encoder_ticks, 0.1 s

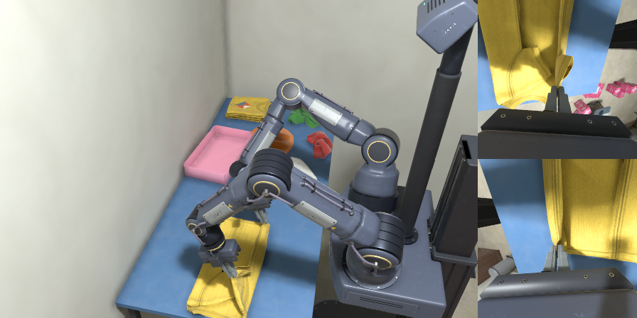R joints 9 67 25 90 -45 61 -45, 419 -97 53, -36 0 -93, 93 0 -36, 3. L joints -5 53 -10 88 -14 62 -80, 452 206 118, -35 0 -94, -94 -1 35, 3. Torso joints 570. Base. Camera 187 972 1159, 23 -76 -60, -96 -26 -3
2148,2809,2328,3075,1535,2748,1537,3,1993,2646,1933,3045,1894,2748,1137,3,570,0,0,2048

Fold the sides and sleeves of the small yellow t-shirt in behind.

2149,2834,2332,3024,1557,2796,1508,0,2008,2700,1941,2954,1903,2816,1122,1,570,0,0,2048
